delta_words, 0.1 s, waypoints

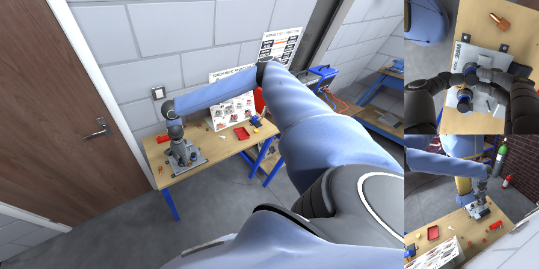R -127 737 496, 0 100 0, -63 0 78, 21, tips 0 -25 159, 15 18 161, -15 20 160. Base. Camera 810, 0 72 69, 100 0 0

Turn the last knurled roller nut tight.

R right 1 down 1 away 1 cw 1 open 7t500496499i500506500m500505500 B500500500
